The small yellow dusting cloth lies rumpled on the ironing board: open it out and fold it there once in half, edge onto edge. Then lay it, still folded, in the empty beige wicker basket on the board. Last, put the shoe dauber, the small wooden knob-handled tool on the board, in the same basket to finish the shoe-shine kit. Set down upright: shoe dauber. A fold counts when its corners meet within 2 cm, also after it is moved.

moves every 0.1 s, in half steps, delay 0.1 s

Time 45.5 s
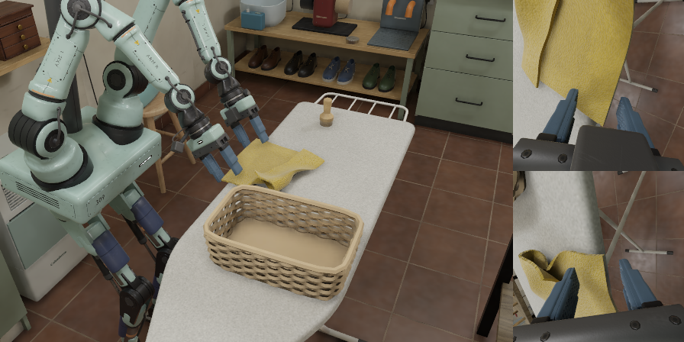C535 R483688511551581471427559534054e401588542 L501688549545580460427559534054e440585608

R513482494500498500486 L512482497500498500487
R500474500 L500474500e475486491
R497472502499500498482 L496474501500500500482e472486494
R495478503 L494480502e476488497
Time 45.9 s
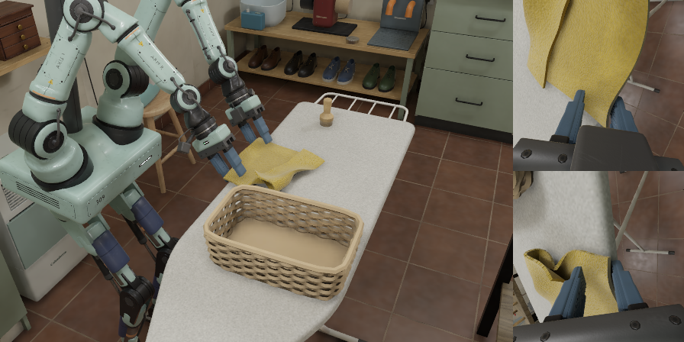C535 R486686510551581471426558533036e403588538 L504687548546580461426559533037e440585606

R497486502499500498481 L494486502500500500481e483492504
R492490503500500500500 L493490504e486494507
R491490504 L491490504e487494509
R492492503
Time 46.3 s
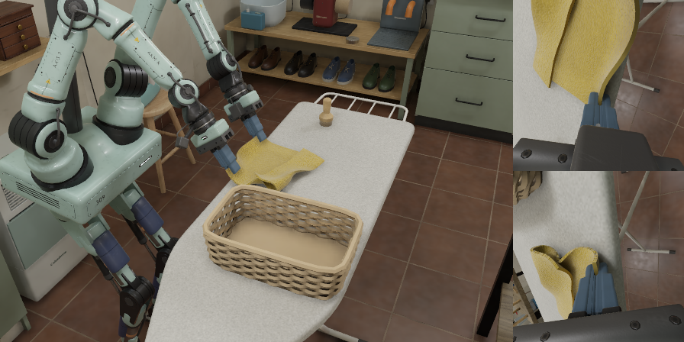C535 R485683510552581471426559533003e400586538 L503684548546580460426559533003e437583606

L496496501
hold
hold
hold
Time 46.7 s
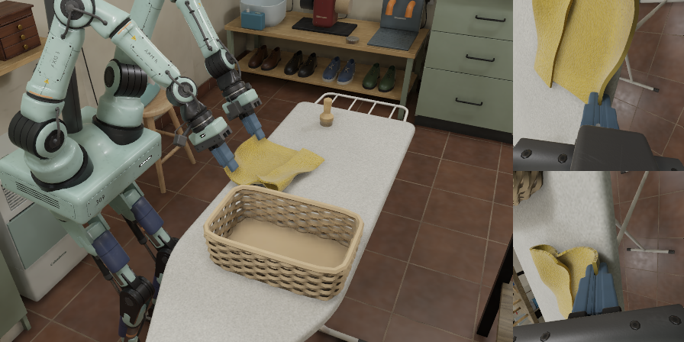C535 R484682510552581471426559533003e399586538 L502683548546580461426559533003e436583606

hold
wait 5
Le503502508
hold
R498494501501500502500 L501494504
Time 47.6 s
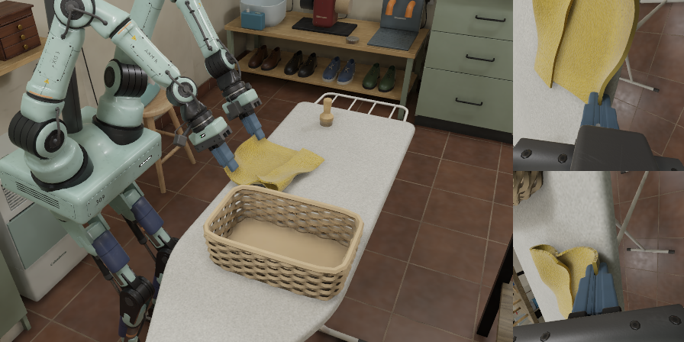C535 R484682510552581471426559533003e399586538 L502683548546580461426559533003e436583607

R497486502502500503500 L501486504501500502500
R495480503 L498480504502500503500
R495478503502500506500 L498478504503500505500
R496478505502500506500 L495478503503502508500
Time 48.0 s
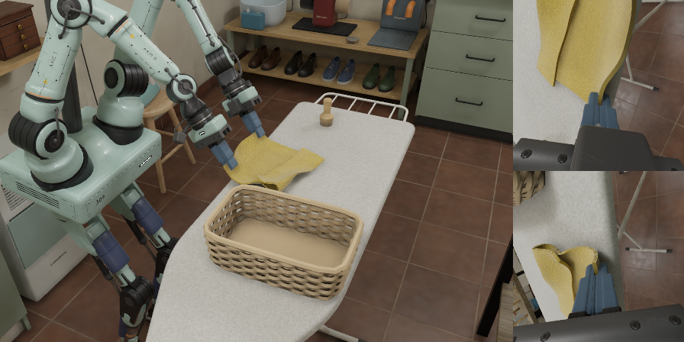C535 R484680511551582472426558534003e398584536 L502681549545580461426558533003e435583608

R496478505502502506500 L494478502
R495480503502502506500 L494478502502502506500
R493474504504502507500 L492474503504502507500
R489446509506502513500 L489446509506502513500
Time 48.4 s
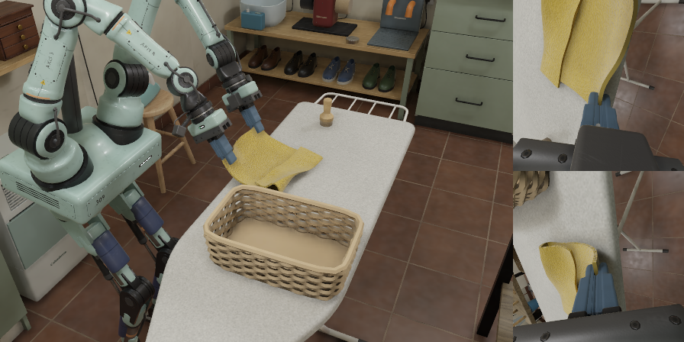C535 R483677511548583472424555535003e396583532 L501677549542582462424555534003e433582610

R484414515510502519500 L484412513509504521500
R479386519512504526500 L479384516510504527500
R476376521514504529500 L474372515513506530500
R474372519515502531500 L475368517514504532500
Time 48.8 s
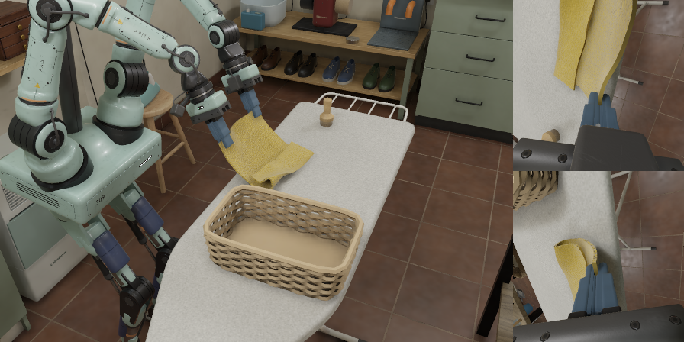C535 R481664514539589476420546538003e391580523 L499664551533588465419545538003e427581614

R476370521515502531500 L478368517514504529500
R477368520514500529500 L479368519514502529500
R478368517513500530500 L479368516514500529500
R478368517513500530500 L479368516514500529500
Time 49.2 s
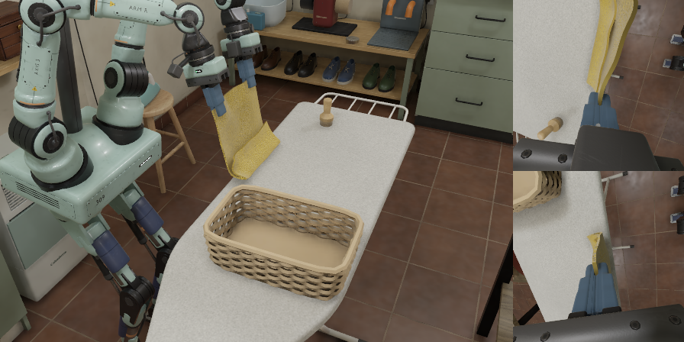C535 R477643517524596483414529542003e389579516 L495643554518594471414529543003e425581616

R479370516514500529500 L479370516516500528500
R482380517513500527500 L481380515515500526500
R483394514511500524500 L484394515513500523500
R488430511 L488430511508498516500
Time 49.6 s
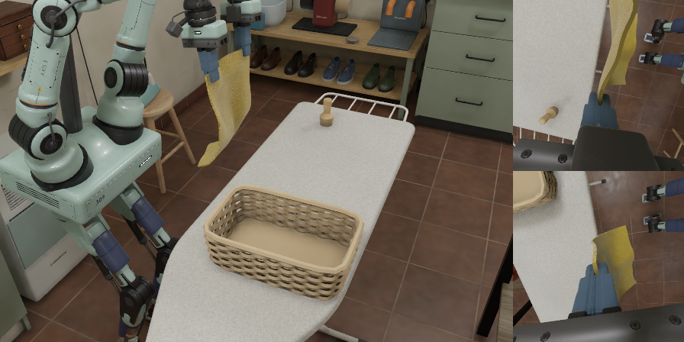C535 R474622519509599490411513544003e395581517 L492622556504598479411513544003e429581611

L494462506
R497490502
hold
hold
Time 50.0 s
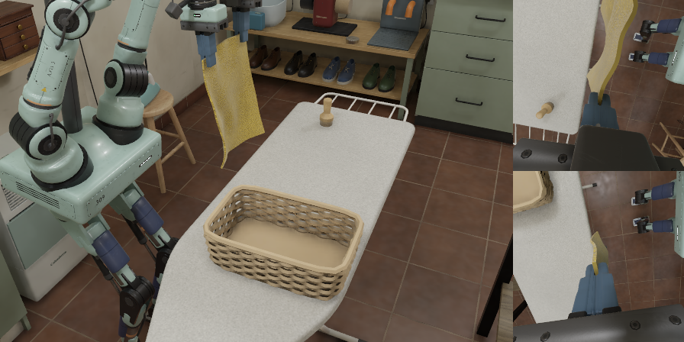C535 R473615520504600492410507544003e400583519 L491615557499598481410507544003e432582607

R502500499
hold
hold
R500500500501500502500
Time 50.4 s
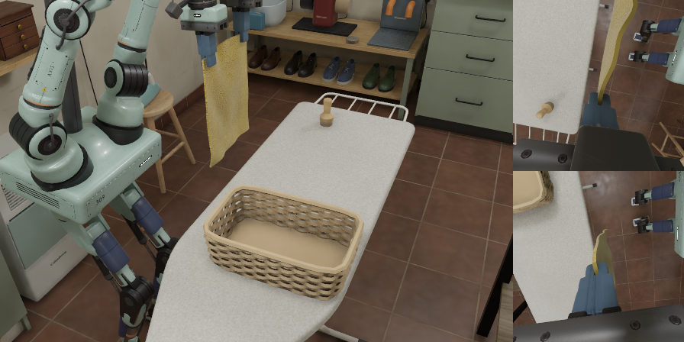C535 R473615520504600492410508544003e401584519 L491615557499598481410507544003e432582607

hold
hold
hold
hold
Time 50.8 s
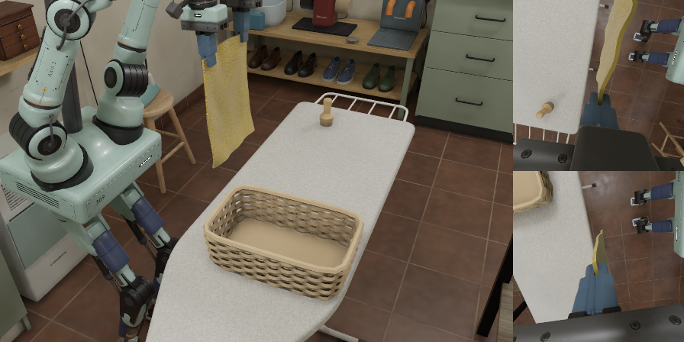C535 R473615520504600492410507544003e401584519 L491615557499598481410507544003e432582607

hold
hold
hold
hold
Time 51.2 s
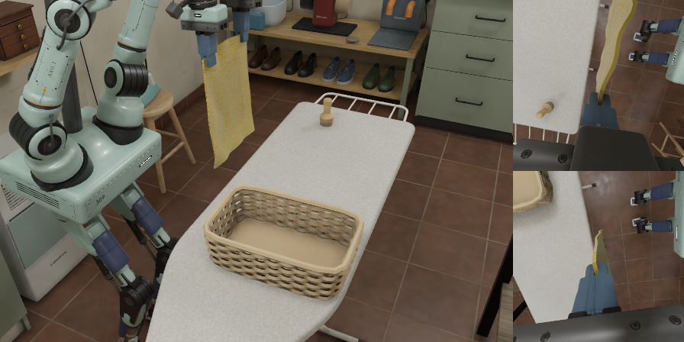C535 R473615520504600492410507544003e401584519 L491615557499598481410507544003e432582607

hold
hold
hold
hold
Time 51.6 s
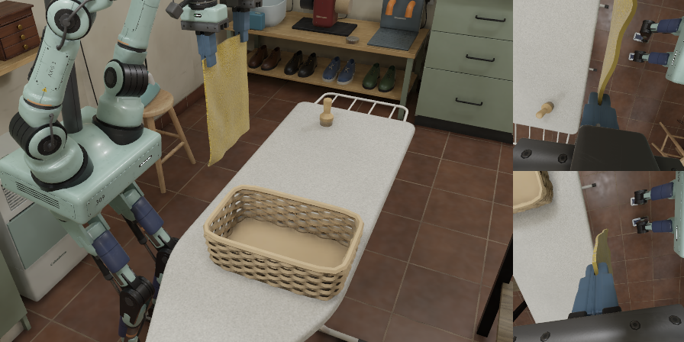C535 R473615520504600492410507544003e401584519 L491615557499598481410507544003e432582607

hold
hold
hold
hold
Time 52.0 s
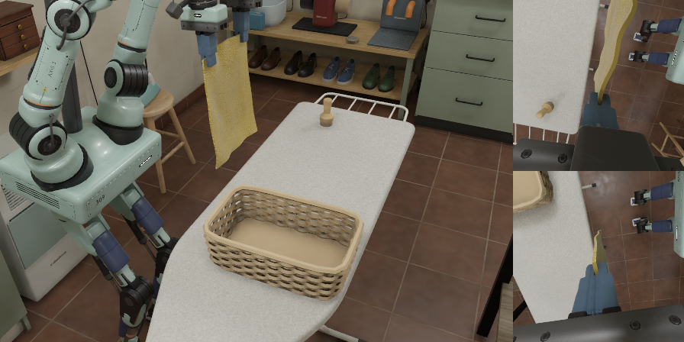C535 R473615520504600492410507544003e401584519 L491615557499598481410507544003e432582607

hold
hold
hold
hold
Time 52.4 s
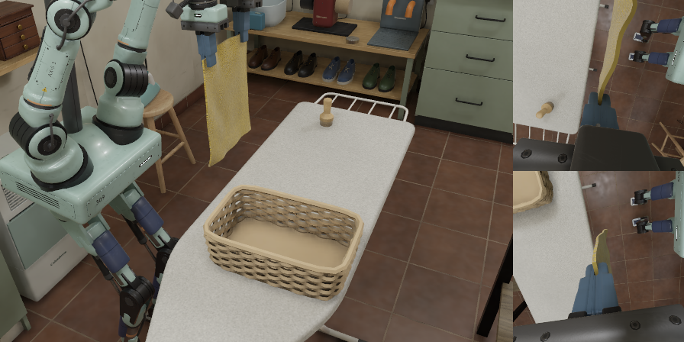C535 R473615520504600492410507544003e401584519 L491615557499598481410507544003e432582607

hold
hold
hold
hold
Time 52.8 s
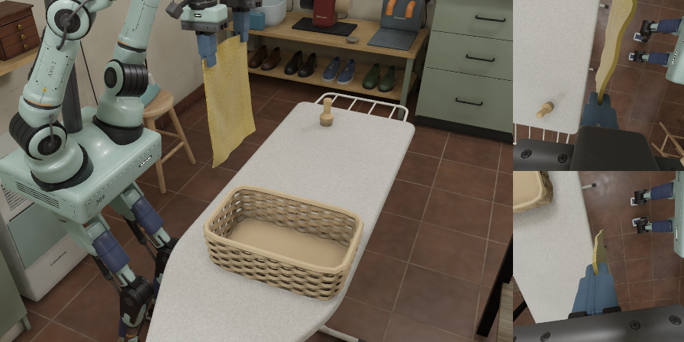C535 R473615520504600492410507544003e401584519 L491615557499598481410507544003e432582607

hold
hold
hold
hold
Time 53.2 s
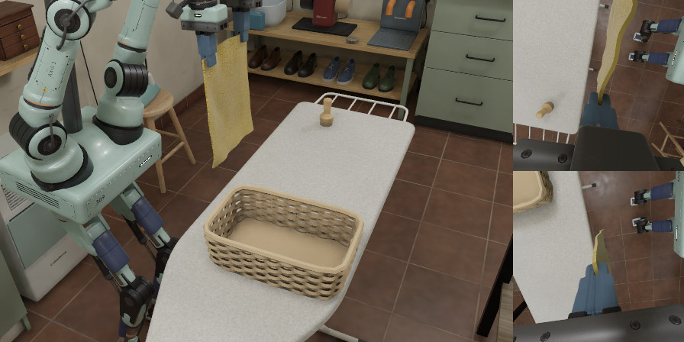C535 R473615520504600492410507544003e401584519 L491615557499598481410507544003e432582607

hold
hold
R502534499 L503534501
R503570498500500500500e476488497 L506568498
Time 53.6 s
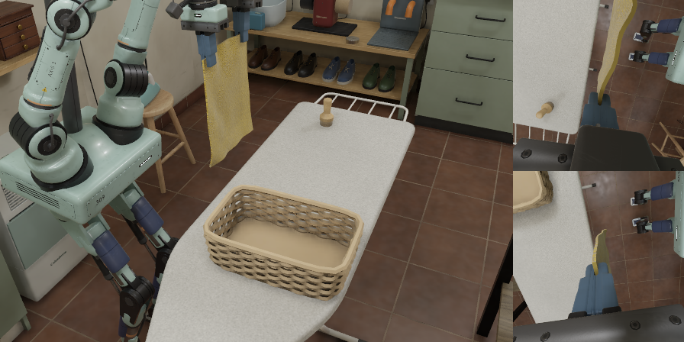C535 R473615520504600492410507544003e401584519 L491615557499598481410507544003e432582607

R507608496499500498500e472486494 L509608496500500500500
R512628492e478490496 L513628494499500498500
R524638486498500494500 L524638489497500495500
R537638480497500492500 L537638483496500491500
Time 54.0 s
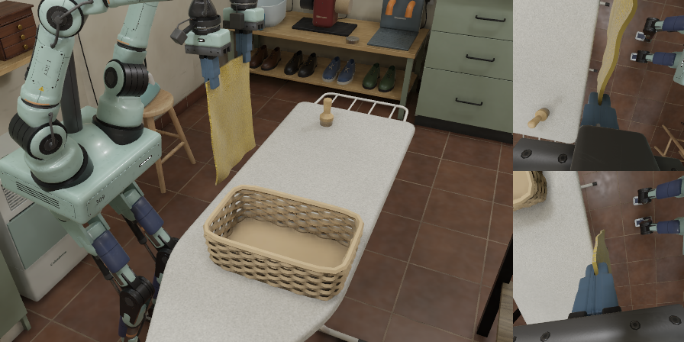C535 R474632519505600492410508544003e398582518 L492632556499598481410508544003e431581609

R552624473495500489500 L553624475495500489500
R563608468494500487500 L564608467494500487500
R574590463493500486500 L574592463493500486500
R581580459492500484500 L582580460492500484500
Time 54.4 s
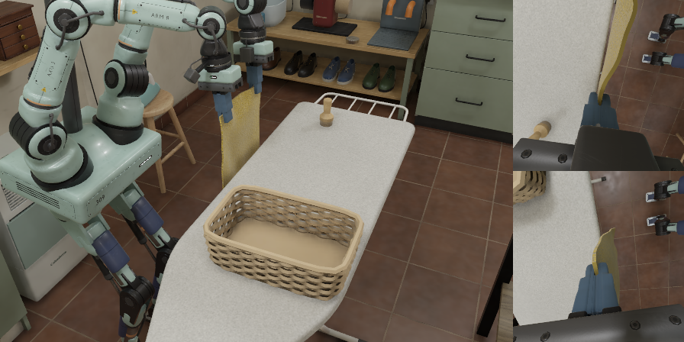C535 R482651515510599489411514544003e401584519 L501651553505598478411514544003e435583607

R588572456491500482500 L587572457491500482500
R592568454491500479500 L591568456490500481500
R593564453491500479500 L593564453491500479500
R593560453491500479500e559548509 L594560454491500479500
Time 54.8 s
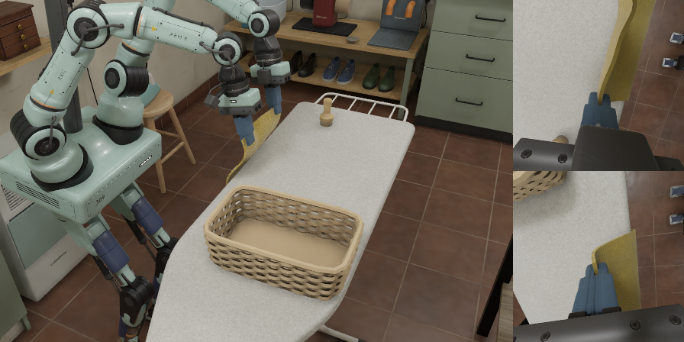C535 R496663509519597485413524543003e411589520 L514663546513596474413524543003e444586600

R588554456490500481500 L590552455491500479500
R583546459491500482500 L583544459490500481500
R577536461491500482500 L576536462491500482500
R572530464492500484500 L571530465492500484500
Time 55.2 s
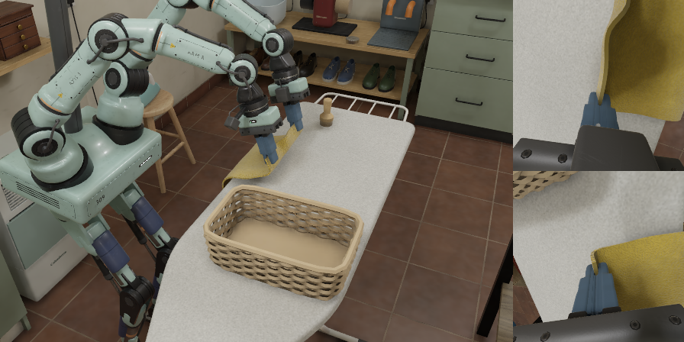C535 R510672502529594480416535541003e420597521 L529672539523592469416535542003e453593594

R568526465492500484500 L568528465492500484500
R568524465492500484500 L568524465492500484500
R568522465492500484500 L569524466492498484500
R569522466493500483500 L568522465493498486500
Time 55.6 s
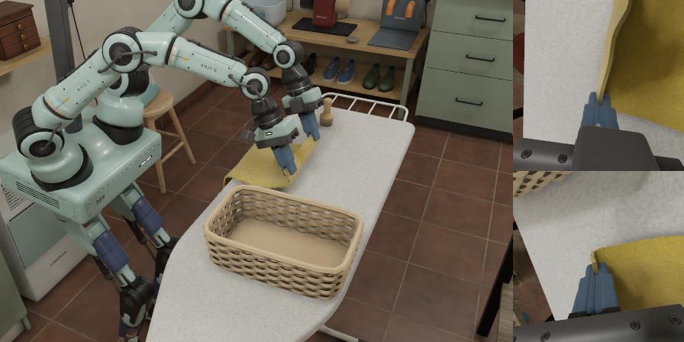C535 R521676496536590476419543540003e427605520 L540676534531589465419543540003e460598589

R567522467494500484500 L566522466493500486500
R564520470493500486500 L563520468493500486500
R545514477495500489500 L545514477
L526506488
